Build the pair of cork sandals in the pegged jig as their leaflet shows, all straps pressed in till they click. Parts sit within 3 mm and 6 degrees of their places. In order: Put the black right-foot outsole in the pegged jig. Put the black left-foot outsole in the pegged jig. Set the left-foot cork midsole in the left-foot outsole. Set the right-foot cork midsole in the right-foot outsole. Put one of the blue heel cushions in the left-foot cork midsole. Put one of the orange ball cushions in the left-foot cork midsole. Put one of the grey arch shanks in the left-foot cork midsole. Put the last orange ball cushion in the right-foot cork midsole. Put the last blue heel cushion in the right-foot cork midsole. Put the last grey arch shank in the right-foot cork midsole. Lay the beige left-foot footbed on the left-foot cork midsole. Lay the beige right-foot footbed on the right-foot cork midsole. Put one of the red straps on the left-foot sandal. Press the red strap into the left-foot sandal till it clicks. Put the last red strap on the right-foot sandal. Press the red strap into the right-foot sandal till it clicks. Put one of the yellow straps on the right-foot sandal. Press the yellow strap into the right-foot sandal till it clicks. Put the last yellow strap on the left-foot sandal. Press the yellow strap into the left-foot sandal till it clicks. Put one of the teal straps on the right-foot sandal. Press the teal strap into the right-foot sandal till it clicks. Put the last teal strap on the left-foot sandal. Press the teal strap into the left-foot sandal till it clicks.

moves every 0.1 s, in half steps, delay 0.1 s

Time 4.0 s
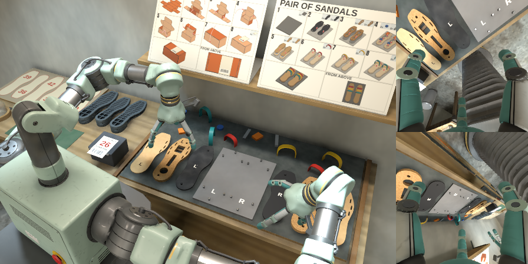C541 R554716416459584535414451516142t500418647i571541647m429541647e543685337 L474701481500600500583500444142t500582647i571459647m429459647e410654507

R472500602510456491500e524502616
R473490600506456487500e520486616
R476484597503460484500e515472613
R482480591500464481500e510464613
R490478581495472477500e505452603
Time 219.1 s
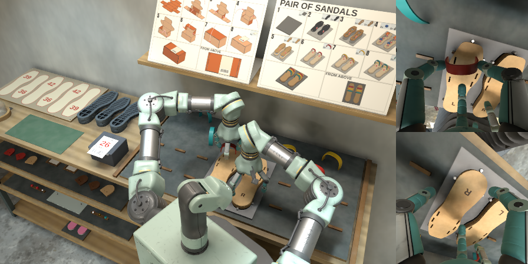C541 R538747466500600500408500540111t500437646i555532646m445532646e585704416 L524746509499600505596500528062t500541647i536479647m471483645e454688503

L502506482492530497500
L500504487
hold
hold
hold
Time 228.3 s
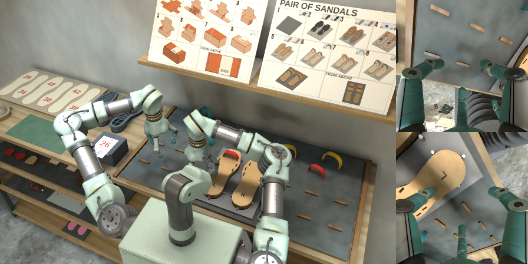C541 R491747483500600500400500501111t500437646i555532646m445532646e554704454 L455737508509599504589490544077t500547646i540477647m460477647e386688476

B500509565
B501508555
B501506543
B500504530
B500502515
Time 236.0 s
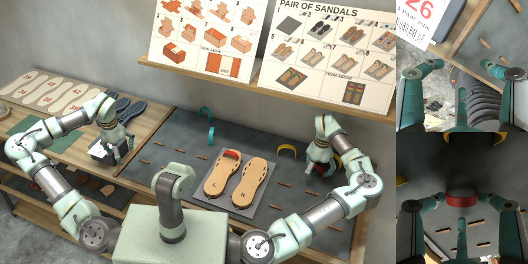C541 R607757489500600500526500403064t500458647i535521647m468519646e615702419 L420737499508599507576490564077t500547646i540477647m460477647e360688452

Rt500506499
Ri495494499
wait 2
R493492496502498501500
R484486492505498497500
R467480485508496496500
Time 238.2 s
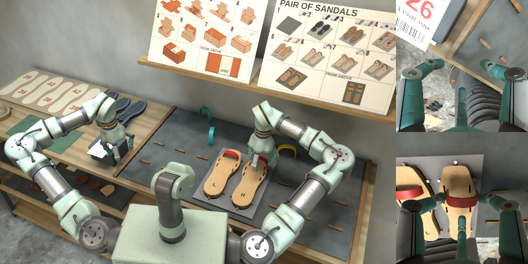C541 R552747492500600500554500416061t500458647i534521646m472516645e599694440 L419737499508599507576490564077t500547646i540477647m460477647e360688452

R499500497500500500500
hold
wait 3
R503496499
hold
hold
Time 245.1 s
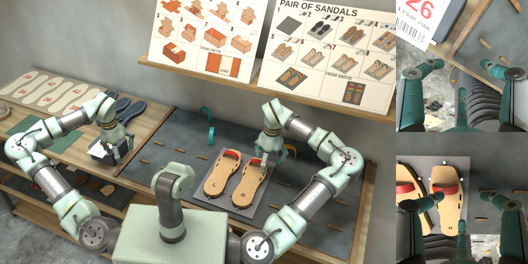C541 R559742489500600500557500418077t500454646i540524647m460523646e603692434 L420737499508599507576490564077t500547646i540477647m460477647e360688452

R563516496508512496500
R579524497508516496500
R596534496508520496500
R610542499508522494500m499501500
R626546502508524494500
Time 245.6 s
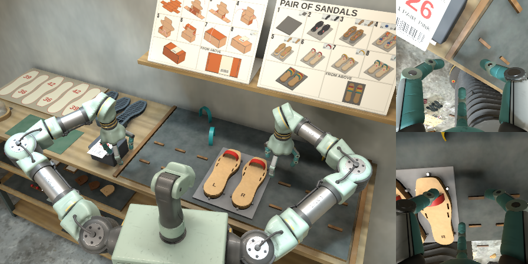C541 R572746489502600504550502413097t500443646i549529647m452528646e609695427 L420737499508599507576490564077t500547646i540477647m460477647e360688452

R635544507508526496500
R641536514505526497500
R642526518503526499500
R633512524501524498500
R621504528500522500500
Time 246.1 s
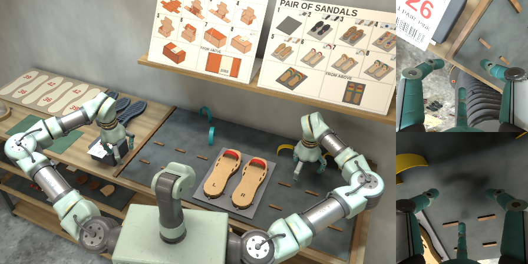C541 R599755491505600507534505406097t500443646i549529647m451528647e615701419 L420737499508599507576490564077t500547646i540477647m460477647e360688452

R600498529498516499500
R581496529498512499500
R558494528498508499500
R541494522
R523494514
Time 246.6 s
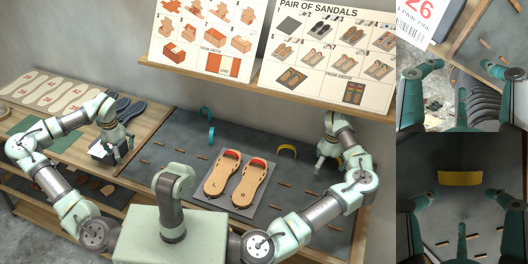C541 R621756497505600505522504403097t500443646i549529647m451528647e613702423 L420737499508599507576490564077t500547646i540477647m460477647e360688452

R511496506
hold
hold
hold
hold
hold
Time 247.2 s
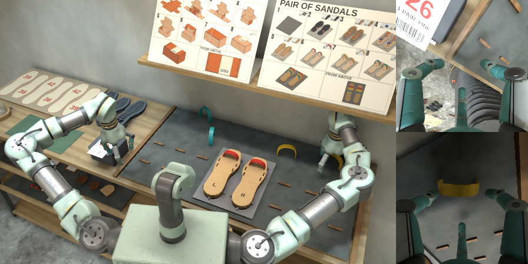C541 R624755499506600505521504402097t500443646i549529647m451528647e611701426 L420737499508599507576490564077t500547646i540477647m460477647e360688452

R497496497
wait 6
R499500508500502500500
R502502518500504500500
R506506521
R509508516
R508506509
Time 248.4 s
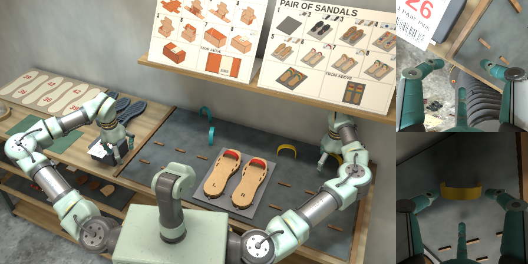C541 R624756501506600505520504402097t500443646i549529647m451528647e609702429 L420737499508599507576490564077t500547646i540477647m460477647e360688452

hold
hold
hold
Rt500505500i496498500m504498500
Rt500507500i495497500m505497500
Rt500504500i495497500m505497500
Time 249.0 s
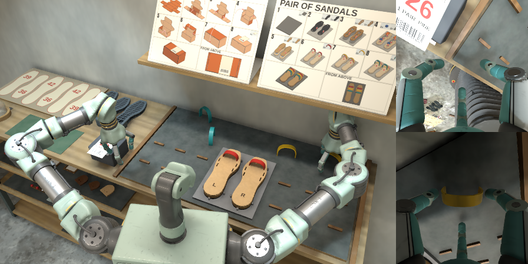C541 R625757503506600505519504402096t500444646i549528647m452528647e608702430 L420737499508599507576490564077t500547646i540477647m460477647e360688452

Ri498498500
Rt500504500i496497500m504497500
Ri496497500m504497500
Rt500500501i500499500
Rt500502500i496497500m503498500
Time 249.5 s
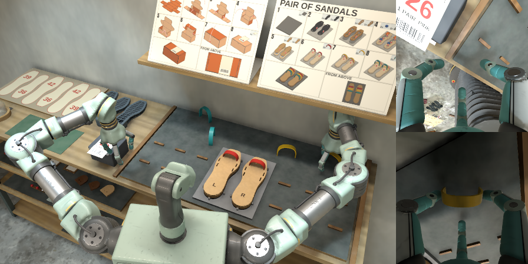C541 R625757503506600505519504402084t500449647i544526647m458524647e608702430 L420737499508599507576490564077t500547646i540477647m460477647e360688452

Rt500504500i494496500m504498500
Rt500506499i493495499m505498499
Rt500506499m504498499
Ri494494499
Rm502499500
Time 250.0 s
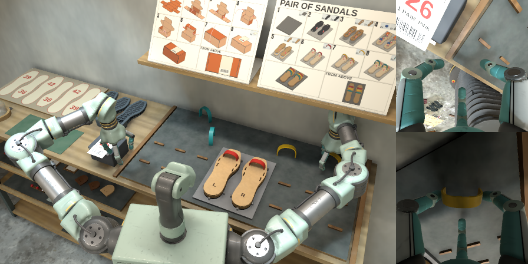C541 R625757503506600505519504402078t500450647i541526646m464521646e608702430 L420737499508599507576490564077t500547646i540477647m460477647e360688452

hold
hold
R494490494503500497500
R484484490506498496500
R468480483509496492500i496493500
R452482473510492489500
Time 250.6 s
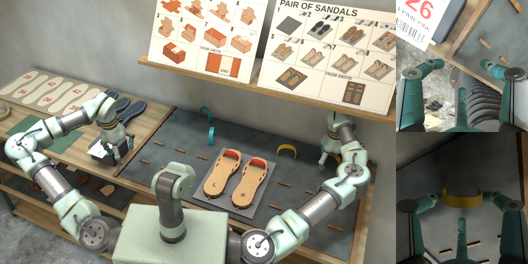C541 R624756502507599507520505402077t500450646i541526646m465520646e609702429 L420737499508599507576490564077t500547646i540477647m460477647e360688452

R428488463510490489500
R410492453510486489500
R388488443507484492500
R374484436501480496500
R364478435496478501500
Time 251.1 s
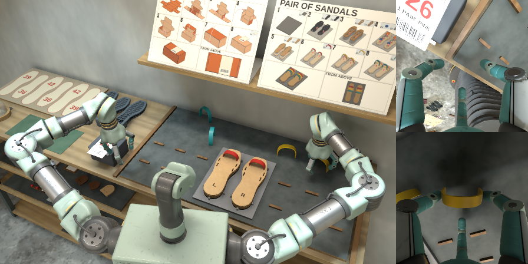C541 R607754494514598515529510405077t500450646i542526647m465520646e615702418 L420737499508599507576490564077t500547646i540477647m460477647e360688452

R361472436492478504500
R358468438492478506500
R358466440489478507500
R360468447489478507500
R362472460489478507500
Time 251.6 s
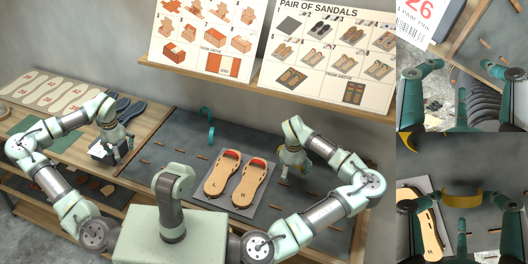C541 R578748482510599512543506410077t500450646i542526647m465520646e615698418 L420737499508599507576490564077t500547646i540477647m460477647e361688452

R368478483492480506500
R379486508494484506500
R398496527496488507500
R418504536496490505500
R442508533499492504500
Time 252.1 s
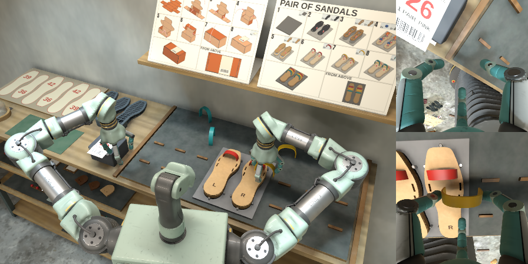C541 R553745481505600508554504416077t500450646i542526647m465520646e606694431 L419737499508599507576490564077t500547646i540477647m460477647e361688452

R462512525i495492499
R480508514
R492504506
hold
hold
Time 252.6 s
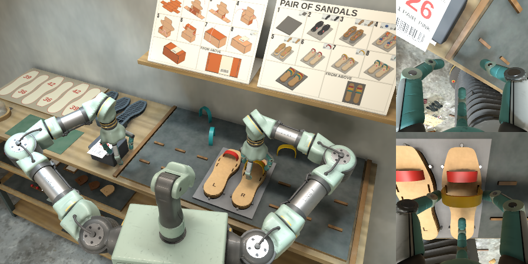C541 R546747486504600507556504417077t500450646i542525647m465520646e600695439 L420737499508599507576490564077t500547646i540477647m460477647e360688452

hold
hold
hold
R503498497
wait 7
R501502498499498502500
R502506501499496502500
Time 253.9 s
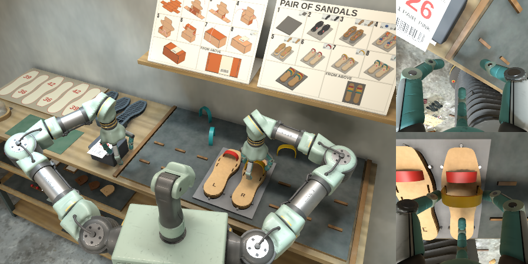C541 R547748485504600508556504417077t500450646i542525647m465520646e600695438 L419737499508599507576490564077t500547646i540477647m460477647e360688452

R502508501
R500510500
R501514498
R501518496
R501518496
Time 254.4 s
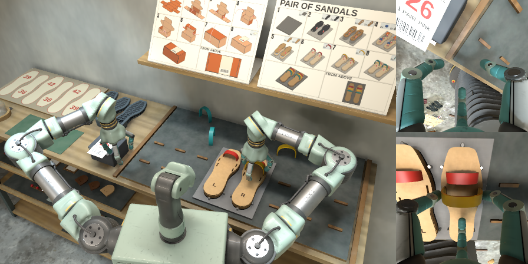C541 R547750486503600507558504418077t500450646i542525647m465520646e601696439 L420737499508599507576490564077t500547646i540477647m460477647e360688452

R501512498
hold
hold
R499498497
hold
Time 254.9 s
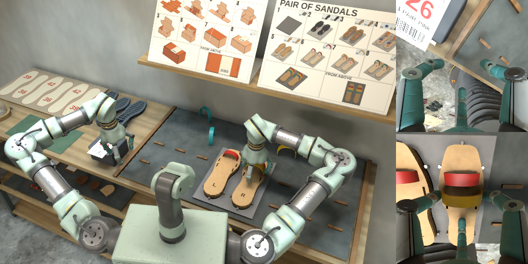C541 R547752486503600507558504418077t500450646i542525647m465520646e601698439 L420737499508599507576490564077t500547646i540477647m460477647e360688452

hold
R501498498
Rt500503500i498497500
Rt500501500i499500500
Rt500498500i501501500m499501500
Rt500497500i502501500m497502500
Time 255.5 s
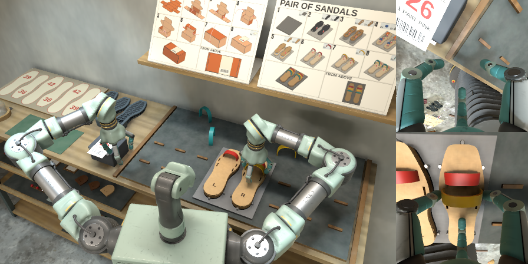C541 R547752486503600507558504418078t500450646i543526647m465520646e601698439 L419737499508599507576490564077t500547646i540477647m460477647e360688452

Rt500496500i504501500m496502500
Rt500494500i506502500m490505500
Rt500497500i504502500m490506501
Rt500499500i501500500m491505501
Rt500501500
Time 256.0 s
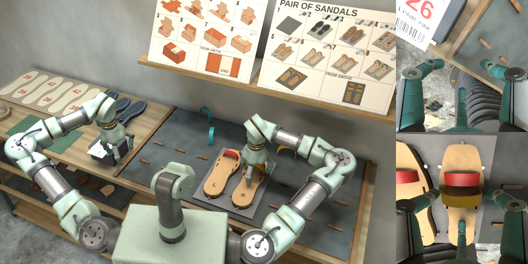C541 R547752486503600507558504418091t500444646i548528647m457524646e601698439 L419737499508599507576490564077t500547646i540477647m460477647e360688452

hold
Rt500501500
hold
hold
hold
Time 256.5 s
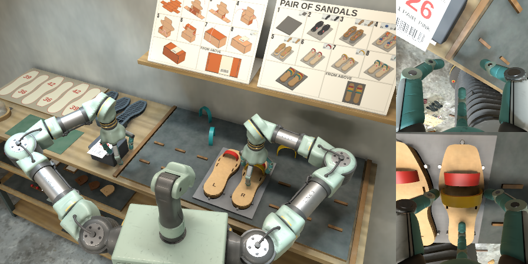C541 R547752486503600507558504418094t500445646i547527647m453527647e601698439 L419737499508599507576490564077t500547646i540477647m460477647e360688452

R501488498
R501474498
R504456495
R511444491497500501500
R527444484495500503500
R546454477491500503500
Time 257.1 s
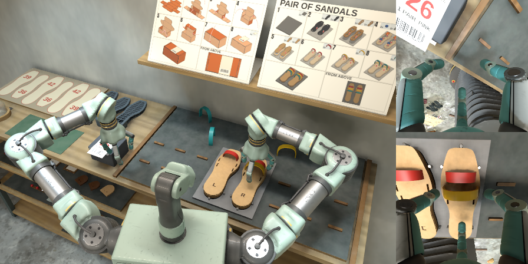C541 R548746485503600507558504419094t500445646i547527647m453527647e601695438 L419737499508599507576490564077t500547646i540477647m460477647e360688452

R553472474490500505500
R551488475491500503500
R538500481492500504500
R521510488
R508518494
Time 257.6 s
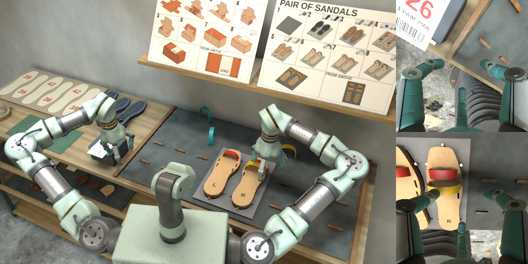C541 R557742481500600501558501418094t500445646i547527647m453527647e605692431 L420737499508599507576490564077t500547646i540477647m460477647e360688452

R501524496
R499526497
R499530496
R499532496t500503501
R501530496
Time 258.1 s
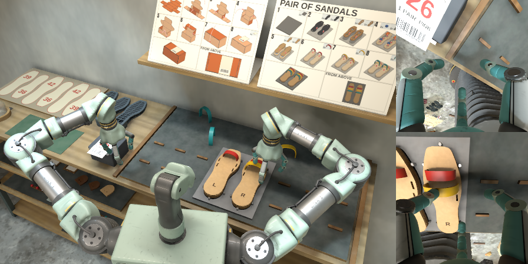C541 R557744481498600503558503418094t500444646i547527647m453527647e607695430 L419737499508599507576490564077t500547646i540477647m460477647e361688452

R501520496
R501504496
R501490496t500503502
R501476498
R499468497
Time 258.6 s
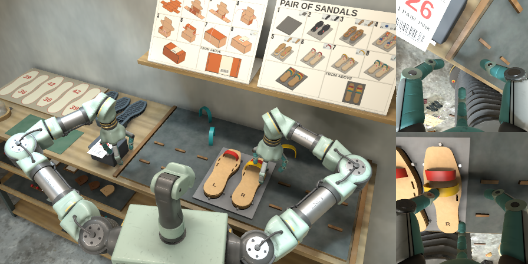C541 R557744481498600502558503418094t500444647i547527647m453527647e608695429 L420738499508599506576490564077t500547646i540477647m460477647e361688452

R499464496
R497472495499500497500t500499500
Rt500499499
hold
Rt500499499
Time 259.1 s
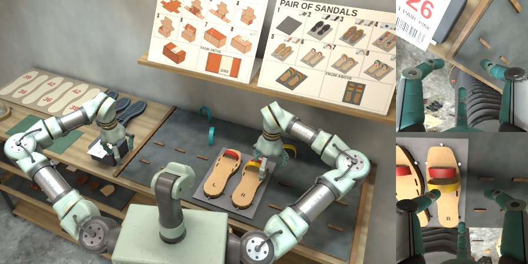C541 R557739480500600500558500418093t500446647i547527647m453527647e606691430 L419737499508599507576490564077t500547646i540477647m460477647e360688452

hold
hold
R516504510504498501500t500498500i502501500m498501500
R531512521506496500500
R552524539510494501500
R564534549513492500500
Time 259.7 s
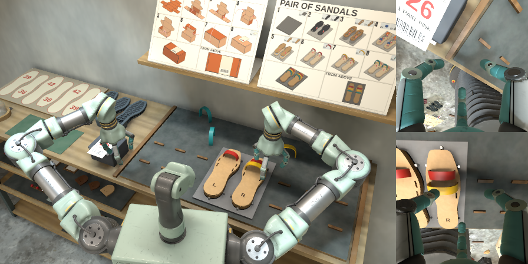C541 R559740482500600501558501419096t500444646i548528647m452528647e606692429 L419737499508599507576490564077t500547646i540477647m460477647e360688452

R577550560515488501500
R583564568513484498500
R584568577507482498500
R578558581499480497500
R562534578491482497500
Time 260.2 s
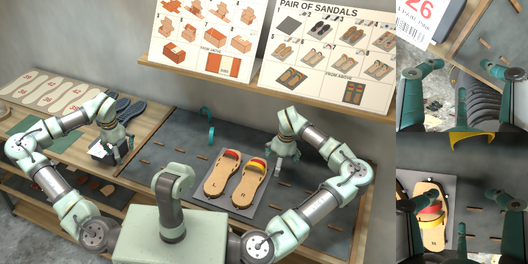C541 R574751495499600509565508425097t500444646i549528647m451528647e609699428 L420737499508599507576490564077t500547646i540477647m460477647e360688452

R546514570486484497500
R530498556488488498500
R518492542490490499500
R509492522
hold
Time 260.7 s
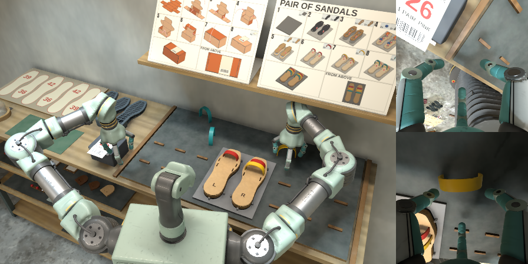C541 R584755509499600501573501432097t500444646i549528647m451528647e601699439 L420737499508599507576490564077t500547646i540477647m460477647e360688452

R502496501
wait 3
L501498498
hold
R497498497
hold
hold
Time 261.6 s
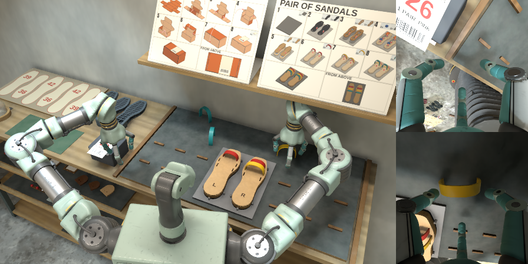C541 R585755510500600500574500433097t500444646i549528647m451528647e599698441 L420737499508599507576490564077t500547646i540477647m460477647e360688452

hold
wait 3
R500500506500498500500
R499502515501494498500
R500506519
R501508517
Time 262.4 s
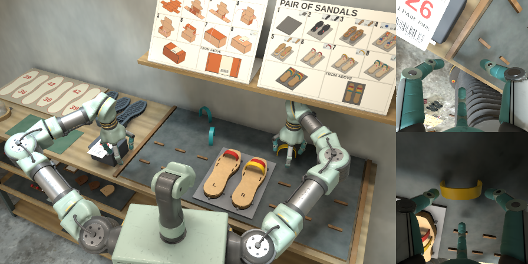C541 R585755512500600500575500434097t500444646i549528647m451528647e598698442 L420737499508599507576490564077t500547646i540477647m460477647e360688452

R502506511
hold
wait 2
Rt500505500i497498500m503498500
Rt500511500i491495500m509495500
Rt500504500i495498500m504498500
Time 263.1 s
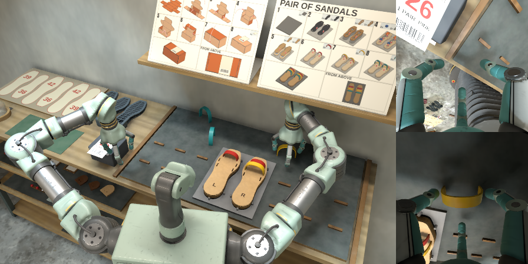C541 R585757514501600500576500435096t500444647i549528647m451528647e596699444 L420737499508599507576490564077t500547646i540477647m460477647e360688452

Ri498499500
Rt500500499m501500500
Rt500505500i495496500m506497500
Rt500506500i494496499m507496499
Ri493496499
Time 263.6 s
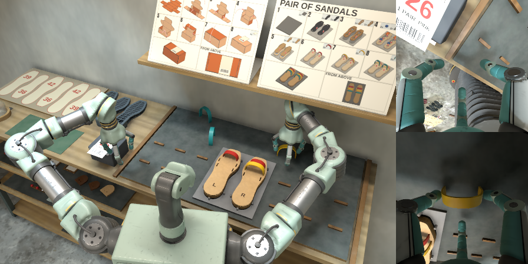C541 R585757514501600500576500435085t500450646i544526647m457525647e596699444 L420737499508599507576490564077t500547646i540477647m460477647e360688452

Rt500506500i493495499m504497499
hold
Ri496493500
hold
hold
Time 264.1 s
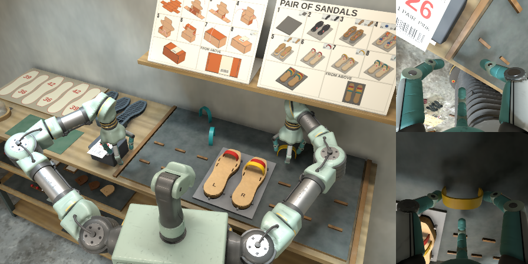C541 R585757514500600500576500435078t500451647i542527646m464521646e596699444 L420737499508599507576490564077t500547646i540477647m460477647e360688452

R496492494504500501500
R491488490507500498500
R483484482514500496500
R474484472521502494500
R460482463528502492500
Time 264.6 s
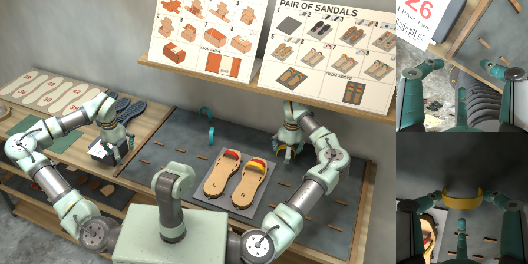C541 R583755513502600505576502435078t500451647i543526647m464521646e598699442 L420737499508599507576490564077t500547646i540477647m460477647e360688452

R443476456532504492500
R425456458528504492500
R411434464519506494500
R397416474507508498500
R387412479497512501500
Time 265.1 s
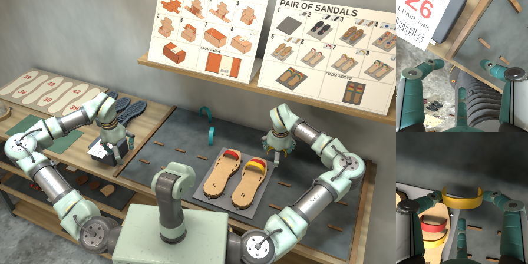C541 R570747506508597523574510434078t500451647i543526647m464521646e605697433 L420737499508599507576490564077t500547646i540477647m460477647e360688452

R374426479489514507500
R365446474484516509500
R361472468479516512500
R362490466479516512500
R374512468480518510500
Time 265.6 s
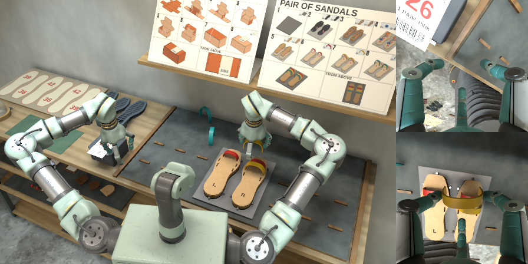C541 R543735501505599514566507425078t500451647i543526647m464520646e593687443 L420737499508599507576490564077t500547646i540477647m460477647e361688452

R391528474482518509500
R417544485485516508500
R442550495488514504500
R465548503491510503500
R480538504495508503500
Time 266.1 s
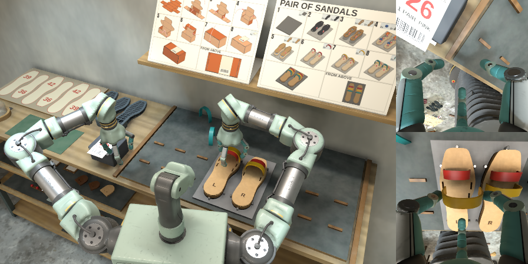C541 R523743497501600502557501418078t500451647i543526647m464520646e580690454 L419737499508599507576490564077t500547646i540477647m460477647e361688452

R491522501
R496510499
hold
hold
hold
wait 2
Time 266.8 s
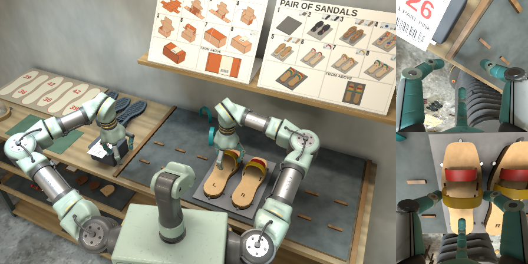C541 R521747498500600500555500416078t500451647i543526647m464520646e578694456 L419737499508599507576490564077t500547646i540477647m460477647e360688452

R504498499
hold
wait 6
R501500503499496497500
R500504506499494497500
R498508506499494497500
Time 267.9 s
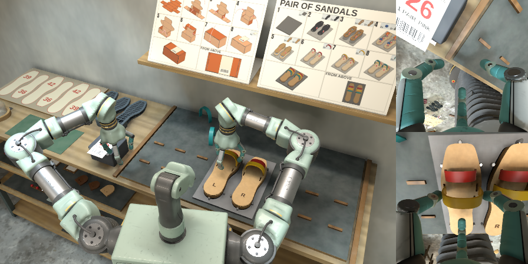C541 R521747498500600500555500417078t500451647i543526647m464520646e578694456 L420737499508599507576490564077t500547646i540477647m460477647e360688452

R499510502
R500514500
R503518499
R503518499
R501512496
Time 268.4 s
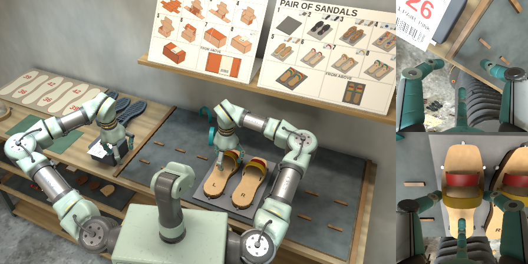C541 R521750499501600499557499418078t500451647i543526647m464520646e577695457 L419737499508599507576490564077t500547646i540477647m460477647e360688452

R501506496
hold
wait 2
Rt500503500i498496500
Rt500501500i500500501
Rt500498500i501501500m499501500
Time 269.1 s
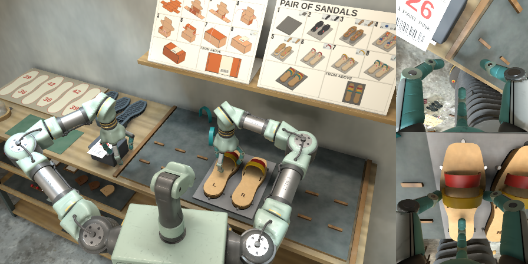C541 R521752499501600500557499418078t500451647i543526647m464520646e577696457 L419737499508599507576490564077t500547646i540477647m460477647e360688452

Rt500497500i502501500m497502500
Rt500496500i503501500m496502500
Rt500494500i506502500m490505501
Rt500497500i504501500m491505501
Ri501499500
